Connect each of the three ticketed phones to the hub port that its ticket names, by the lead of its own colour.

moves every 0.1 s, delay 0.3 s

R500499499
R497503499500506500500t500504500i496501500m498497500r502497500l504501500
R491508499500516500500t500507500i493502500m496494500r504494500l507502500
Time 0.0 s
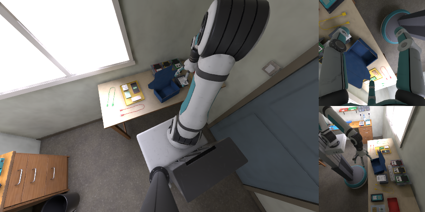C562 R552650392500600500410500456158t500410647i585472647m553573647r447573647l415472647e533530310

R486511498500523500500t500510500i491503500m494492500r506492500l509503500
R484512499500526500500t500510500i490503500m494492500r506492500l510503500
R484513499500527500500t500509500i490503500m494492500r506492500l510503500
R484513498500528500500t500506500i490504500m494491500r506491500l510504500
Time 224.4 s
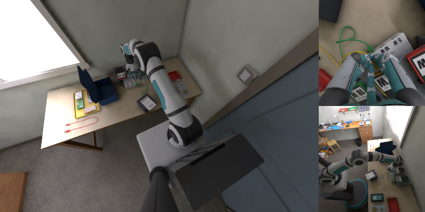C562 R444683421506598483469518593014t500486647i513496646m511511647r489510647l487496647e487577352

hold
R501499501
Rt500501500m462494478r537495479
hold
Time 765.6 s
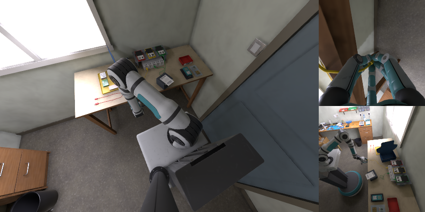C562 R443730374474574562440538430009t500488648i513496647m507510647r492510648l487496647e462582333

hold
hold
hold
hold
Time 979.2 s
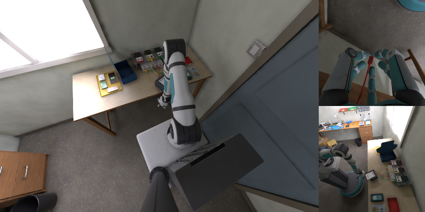C562 R507740385486595528401487495034t500475647i524492647m514520647r485520647l476492647e516579363

R500500501t500504499i494502498m497495498r504495498l506502498
Rt500507496i489504493m493490493r507491494l512504493
Rt500497502i505498503m503504503r497504503l495499503
Ri508497504r494507504l491498504
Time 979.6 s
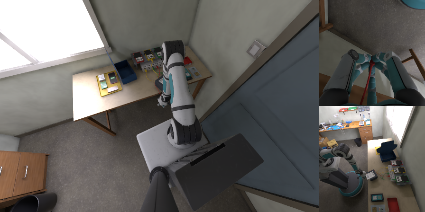C562 R506742387487595529401487496016t500483644i515495644m509513644r491512643l486495644e515581363

Rt500492504i510497505m505508505r493509505l489498505
Rt500497501i505499502m502504502r496505502l495499502
Ri501500500m501501500r499501500l499500500
hold
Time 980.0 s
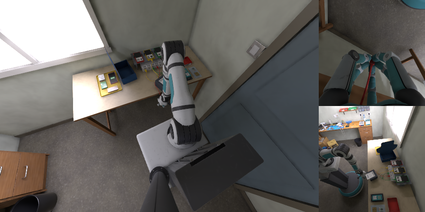C562 R506742387487595529401487496022t500481646i518494646m511515646r489515646l482494646e515581363

hold
Rm500499500
hold
hold
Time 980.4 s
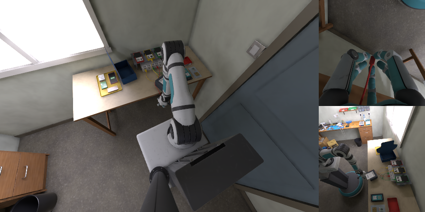C562 R506742387487595529401487496027t500479646i520494647m513517647r487517646l480494647e515581363

Rt500503500i497501500m498498500r502498500l503501500
Rt500505500i495501500m497496500r503497500l505501500
R501499499m497496500r503497500
Rt500505500i495501500m497496500r503496500l505501500
Rt500505500i495502500m496495500r503496500l505502500
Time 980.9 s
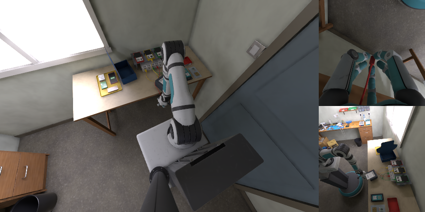C562 R506742387487595529401487496025t500479646i520494647m512517647r487517646l480494647e515581363

Rt500505500i495502500m496495500r503496500l505502500
Rt500505500i495502500m496495499r503496500l505502500
Rt500501500i494502499m499499499r503496500l501500499
Rt500503498i495502497m496494496r502497497l506502496
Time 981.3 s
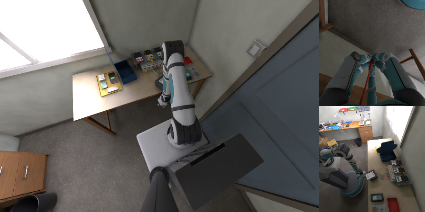C562 R506742387487595529401487496013t500487647i514495647m509512648r491512647l486495647e515581363

Rt500507496i490503494m492489493r506492494l512504493
Rt500511493i486505490m489485489r508488490l517506490
Ri485505490m489485489r509488491
hold
